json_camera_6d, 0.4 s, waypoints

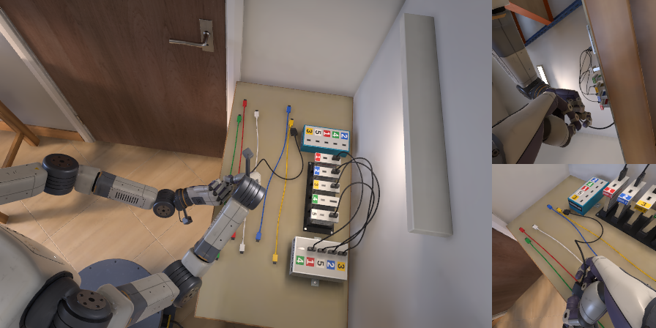R -37 40 1196, -64 -8 77, 77 -6 63, 22, tips 16 22 106, 17 74 107, 6 44 66, -10 41 59, -22 40 54. L -47 55 1192, 72 -60 34, -62 -34 70, 0, tips 10 -49 119, 21 -43 119, 6 -45 63, -10 -43 56, -22 -41 51. Base. Camera 2000, 4 -40 -91
{"right": {"position": [-0.037, 0.040, 1.196], "rotation": [0.005, -0.995, -0.097, 0.771, -0.058, 0.635], "gripper": 0.022, "thumb": [0.016, 0.022, 0.106], "index": [0.017, 0.074, 0.107], "middle": [0.006, 0.044, 0.066], "ring": [-0.010, 0.041, 0.059], "little": [-0.022, 0.040, 0.054]}, "left": {"position": [-0.047, 0.055, 1.192], "rotation": [0.303, 0.723, 0.621, -0.622, -0.344, 0.704], "gripper": 0.000, "thumb": [0.010, -0.049, 0.119], "index": [0.021, -0.043, 0.119], "middle": [0.006, -0.045, 0.063], "ring": [-0.010, -0.043, 0.056], "little": [-0.022, -0.041, 0.051]}, "base": [0.000, 0.000, 0.000]}

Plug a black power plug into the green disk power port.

{"right": {"position": [-0.024, 0.048, 1.175], "rotation": [-0.025, -0.991, -0.135, 0.785, -0.103, 0.611], "gripper": 0.024, "thumb": [0.016, 0.020, 0.106], "index": [0.017, 0.073, 0.107], "middle": [0.006, 0.044, 0.077], "ring": [-0.010, 0.041, 0.064], "little": [-0.021, 0.039, 0.059]}, "left": {"position": [-0.045, 0.055, 1.190], "rotation": [0.305, 0.722, 0.620, -0.619, -0.344, 0.706], "gripper": 0.000, "thumb": [0.015, -0.043, 0.122], "index": [0.017, -0.051, 0.123], "middle": [0.006, -0.044, 0.068], "ring": [-0.010, -0.041, 0.060], "little": [-0.021, -0.040, 0.054]}, "base": [0.000, 0.000, 0.000]}
